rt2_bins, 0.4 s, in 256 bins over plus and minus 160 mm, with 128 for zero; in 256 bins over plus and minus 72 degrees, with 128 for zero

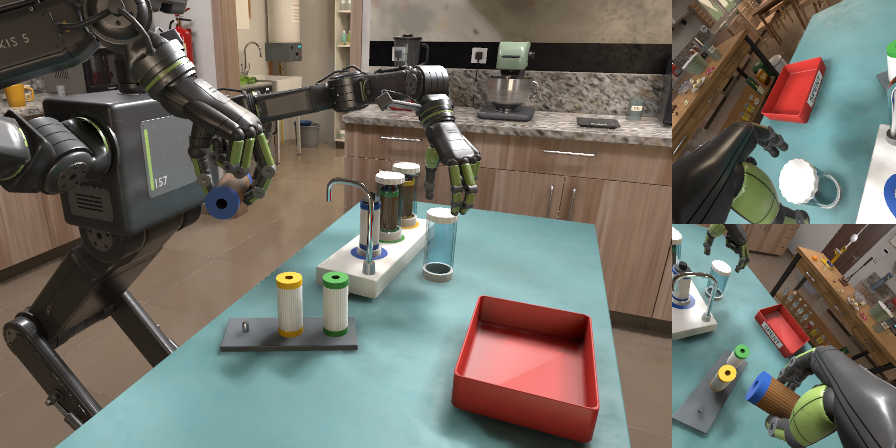R 424 -269 252, -1 0 -100, 92 39 -1, 30, tips 15 22 124, 24 67 125, 6 67 125, -10 43 56, -22 41 51. L 606 118 153, -1 0 -100, -74 67 1, 75, tips 15 -2 124, 23 -91 125, 6 -91 125, -10 -40 66, -22 -40 59. Base. Camera 776 -760 432, -38 86 -35, 92 40 1

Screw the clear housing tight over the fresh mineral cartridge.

0 128 128 128 128 128 128 214 128 128 128 128 128 128 128 128 128 128 128 128 128 128 128 128 128 126 128 128 129 83 128 123 128 128 132 128 128 132 128 128 128 128 128 128 128 128 128 128
